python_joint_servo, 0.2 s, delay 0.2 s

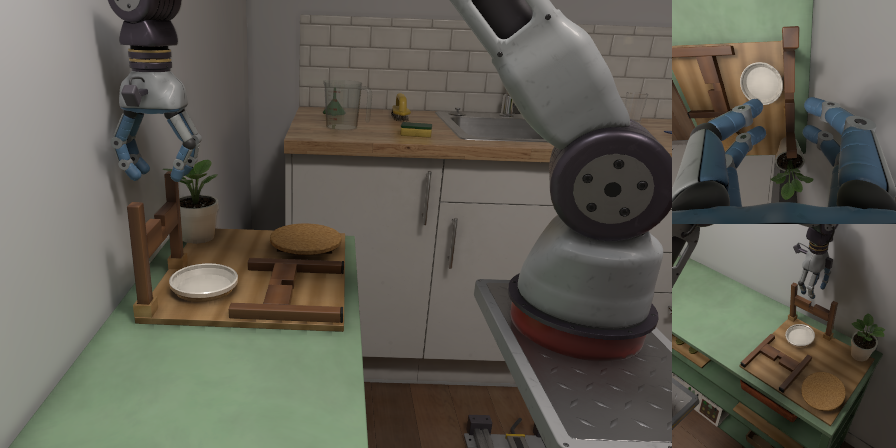R joints 19 35 83 0 62 -18, 872 -207 219, 0 0 -100, 100 -3 0, 46, tips 18 -31 146, 18 31 147, -18 31 147, -18 -31 147. Torso joints 408. Camera 599 613 451, 0 -93 -36, -100 -1 3
arm.servo_j([0.339, 0.608, 1.456, 0.002, 1.079, -0.315])
arm.gripper.move(0.046)
arm.move_thumb(0.018, -0.031, 0.146)
arm.move_index(0.018, 0.031, 0.147)
arm.move_middle(-0.018, 0.031, 0.147)
arm.move_ring(-0.018, -0.031, 0.147)
torso.move(0.408)

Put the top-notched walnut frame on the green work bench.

arm.servo_j([0.338, 0.617, 1.459, 0.002, 1.064, -0.315])
arm.gripper.move(0.041)
arm.move_thumb(0.018, -0.027, 0.146)
arm.move_index(0.018, 0.027, 0.147)
arm.move_middle(-0.018, 0.027, 0.147)
arm.move_ring(-0.018, -0.027, 0.147)
